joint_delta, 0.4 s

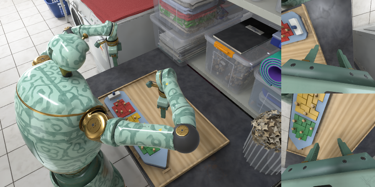R joints 136 63 -112 127 -109 103 -89, 444 -267 162, -1 1 -100, 88 47 0, 60. L joints 101 44 -69 114 144 -136 -97, 495 189 172, -1 0 -100, 61 79 -1, 60. Torso joints 161. Base. Camera -34 -723 1014, 40 54 -74, 75 -66 -7

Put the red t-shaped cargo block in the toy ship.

done
